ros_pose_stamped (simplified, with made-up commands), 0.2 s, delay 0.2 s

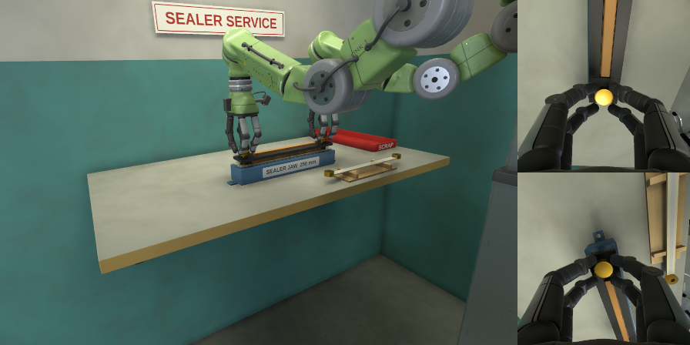R 466 -10 95, 0 0 -100, -97 23 0, 19, tips 18 -17 147, 18 17 147, -18 18 147, -18 -17 146. L 464 270 95, 0 0 -100, -100 -5 0, 13, tips 19 15 145, 18 -14 146, -18 -15 146, -18 15 146. Base. Camera -249 625 288, 83 -46 -32, -50 -87 -4
right_pose: {position: {x: 0.4661, y: -0.0101, z: 0.0953}, orientation: {x: 0.620, y: -0.784, z: 0.000, w: 0.001}}
right_gripper: {position: 0.0187}
right_thumb: {thumb_x: 0.0183, thumb_y: -0.0174, thumb_z: 0.1471}
right_index: {index_x: 0.0184, index_y: 0.0173, index_z: 0.1468}
right_middle: {middle_x: -0.0184, middle_y: 0.0176, middle_z: 0.1468}
right_ring: {ring_x: -0.0184, ring_y: -0.0172, ring_z: 0.1465}
left_pose: {position: {x: 0.4636, y: 0.2699, z: 0.0948}, orientation: {x: 0.725, y: -0.689, z: -0.002, w: 0.001}}
left_gripper: {position: 0.0131}
left_thumb: {thumb_x: 0.0190, thumb_y: 0.0147, thumb_z: 0.1454}
left_index: {index_x: 0.0184, index_y: -0.0145, index_z: 0.1458}
left_middle: {middle_x: -0.0184, middle_y: -0.0149, middle_z: 0.1461}
left_ring: {ring_x: -0.0184, ring_y: 0.0146, ring_z: 0.1457}
base: {forward: 0.0000, left: 0.0000, turn_left: 0.000}

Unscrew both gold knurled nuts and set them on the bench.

right_pose: {position: {x: 0.4661, y: -0.0108, z: 0.0957}, orientation: {x: 0.219, y: -0.976, z: 0.000, w: 0.002}}
right_gripper: {position: 0.0186}
right_thumb: {thumb_x: 0.0177, thumb_y: -0.0171, thumb_z: 0.1466}
right_index: {index_x: 0.0184, index_y: 0.0178, index_z: 0.1466}
right_middle: {middle_x: -0.0184, middle_y: 0.0176, middle_z: 0.1464}
right_ring: {ring_x: -0.0184, ring_y: -0.0170, ring_z: 0.1465}
left_pose: {position: {x: 0.4635, y: 0.2701, z: 0.0953}, orientation: {x: 0.352, y: -0.936, z: -0.002, w: 0.001}}
left_gripper: {position: 0.0168}
left_thumb: {thumb_x: 0.0182, thumb_y: 0.0160, thumb_z: 0.1460}
left_index: {index_x: 0.0184, index_y: -0.0158, index_z: 0.1462}
left_middle: {middle_x: -0.0184, middle_y: -0.0169, middle_z: 0.1461}
left_ring: {ring_x: -0.0184, ring_y: 0.0166, ring_z: 0.1462}
